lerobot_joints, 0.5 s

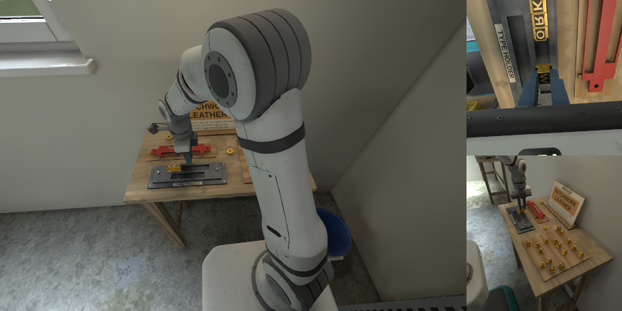R joints -32 21 111 -1 48 125, 465 255 880, 1 0 -100, 100 -4 1, 15. Torso joints 391. Camera 1 142 1419, 64 -7 -76, -11 -99 0
{"j1.pos": -32.4, "j2.pos": 20.6, "j3.pos": 111.3, "j4.pos": -0.5, "j5.pos": 47.8, "j6.pos": 124.8, "grip.pos": 14, "t1.pos": 391.4}

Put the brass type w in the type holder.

{"j1.pos": -34.6, "j2.pos": 24.7, "j3.pos": 110.5, "j4.pos": -0.2, "j5.pos": 44.3, "j6.pos": 126.8, "grip.pos": 0, "t1.pos": 391.5}
